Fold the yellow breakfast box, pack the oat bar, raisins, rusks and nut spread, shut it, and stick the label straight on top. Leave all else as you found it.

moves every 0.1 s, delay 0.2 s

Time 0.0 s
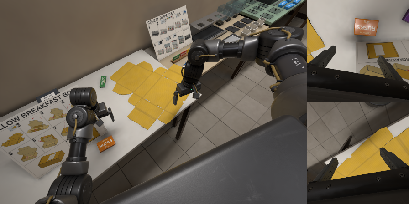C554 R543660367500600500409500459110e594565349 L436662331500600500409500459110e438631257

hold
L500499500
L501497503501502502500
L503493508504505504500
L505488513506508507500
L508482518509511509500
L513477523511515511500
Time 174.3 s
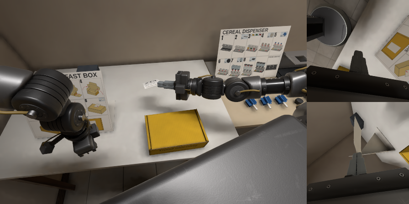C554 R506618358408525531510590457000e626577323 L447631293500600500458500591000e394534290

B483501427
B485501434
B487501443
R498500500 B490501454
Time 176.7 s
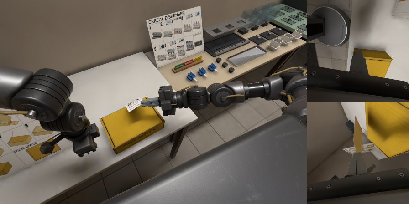C554 R487623334404528505523587457000e615587329 L447631293500600500458500591000e393534291

hold
R501500500500499500500
R500500500
hold
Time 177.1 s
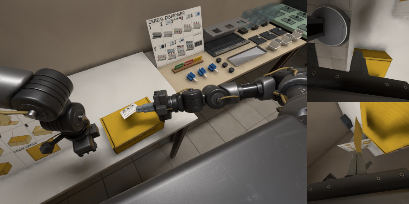C554 R484624329404528500526587457000e612588331 L447631293500600500458500591000e393534291

R500504500499502502500 L500501506500499500500
R500511499497504505500 L502502517501498500500
R501517498496505506500 L504502526501496500500
R501518499496504506500 L505503531501495501500
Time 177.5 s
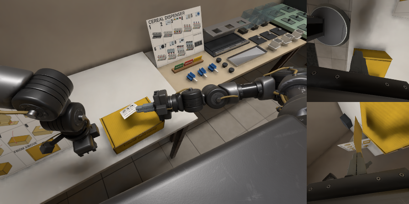C554 R484624329404528500525587457000e612588331 L447631294500600500458500591000e394534291

R502517498497503504500 L504503532501495501500
R503515495497501501500 L504503532501496500500
R504514493496500498500 L503503531501496500500
R504514492495500497500 L503503529501496500500
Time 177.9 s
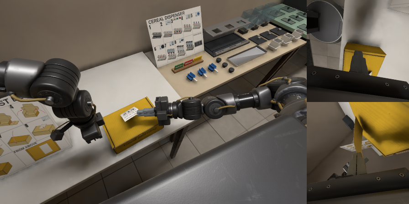C554 R484631329402521504516586451000e611595326 L449632305499600501452498588000e396536293

R504515493494500496500 L503503522501497501500
R503515495494500496500 L502501512
R502515496494500496500 L501500503501499500500
R502514496494500496500
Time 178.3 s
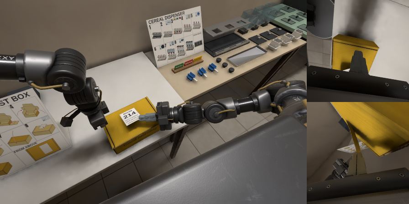C554 R486637326403524502519582446000e612597325 L450633317499600502448498585000e400537295

R501511497496500497500 L499500499
hold
R500502500499500500500
R500500500
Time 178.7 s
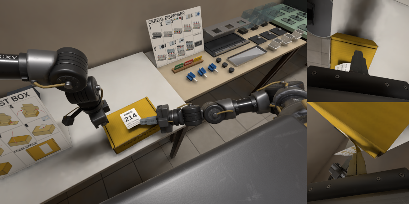C554 R487643325404529500523577440000e611597325 L450633318499600503447497585000e401538295

hold
hold
hold
R500499500
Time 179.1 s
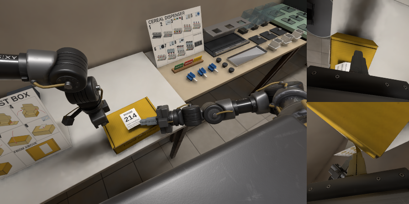C554 R487643324404529500523576439000e611598325 L450634317499600503447497585000e401538295

hold
hold
hold
L510503506
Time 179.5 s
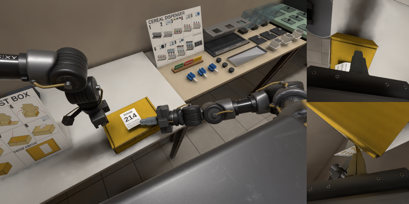C554 R487643324404529500523576439000e611598325 L450634317499600503447497585000e401538295

L521506512e523503510
L529508517
L532509518
L533510518
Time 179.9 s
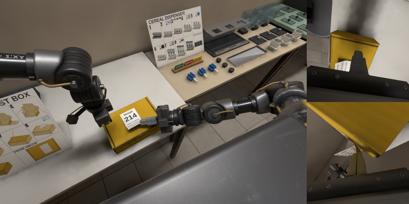C554 R487643325404529500523576439000e612598325 L454635320499600503447497585000e405539297

L533510518
L530511518
L527514515
L518518510
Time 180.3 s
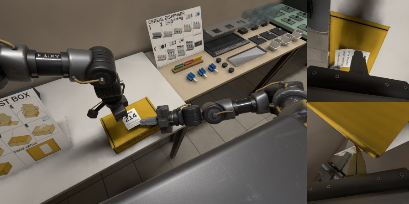C554 R487643324404529500523576439000e611598325 L467639327499600502447497585000e419543302

L509520505
L502519501
L499515500e503507501
L496508505
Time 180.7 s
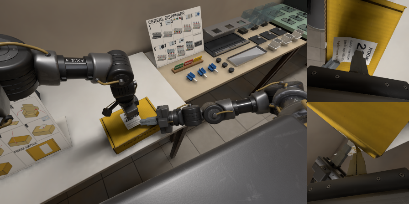C554 R487643324404529500523576439000e611598325 L474645332498600502447497585000e428549303

L492504512
L489504517
L487504519
L488503517
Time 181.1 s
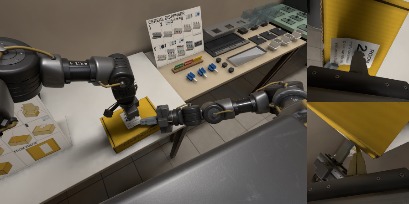C554 R486643325405530501523576439000e611598326 L474648333499600502447498585000e429550304

R501500500500500500514 L490502516
R501499499 L492502511
hold
hold
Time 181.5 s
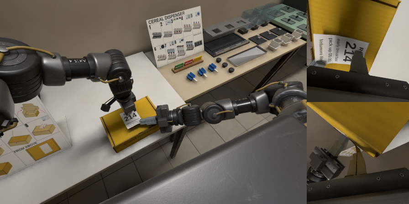C554 R486643325404529501522576440000e611598325 L470648339499600502447498585000e429550304

R500499500 L498501501501500500514
R503495496 L499494499
R507489491 L501486496
R512485489 L508485487
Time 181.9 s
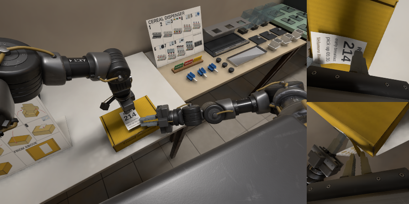C554 R487642325404529500523576439014e611598325 L469648341499600503447497585000e429550304

R517484491e516483498 L513489479
R526482499 L516495474
R535480506 L516499474
R541479510 L516501474
